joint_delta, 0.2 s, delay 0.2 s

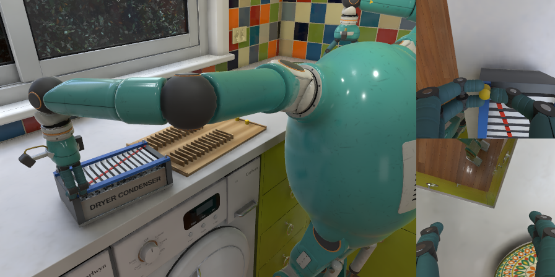R joints 71 104 -36 125 -63 99 -166, 310 -349 200, 1 1 -100, 84 54 1, 126, tips 0 -75 146, 12 74 147, -12 74 147. L joints 111 134 -113 83 -79 85 -24, 172 720 92, 0 1 -100, 99 13 0, 5, tips 0 13 128, 12 -10 129, -12 -8 129. Torso joints 477. Base. Camera -514 767 525, 77 -46 -45, -52 -85 -3

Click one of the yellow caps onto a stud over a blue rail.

R501504501501502499498500 L494505513505502509501495t500488493i500510496m500508497 B500500500
